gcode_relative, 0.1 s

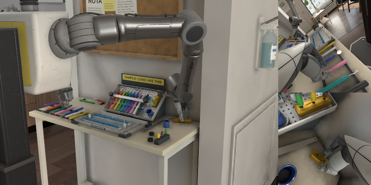R 675 -287 21, 7 -16 -99, 91 42 0, 9, tips 16 33 134, 17 69 136, 7 47 79, -11 44 70. L 438 319 46, 0 -7 -100, 0 100 -7, 7, tips 16 -33 134, 17 -67 136, 7 -47 80, -11 -43 71. Camera -645 -1021 545, 77 59 -25, 60 -80 -1

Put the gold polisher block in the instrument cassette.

T1 G91 G1 X-0.2 Y-0.3 Z1.6 A0.0 B0.0 C0.0 S0.0
T1 M100 (ring) 0.0 0.1 -1.6
T2 G91 G1 X0.0 Y0.0 Z0.0 A0.0 B0.0 C0.0 S7.3
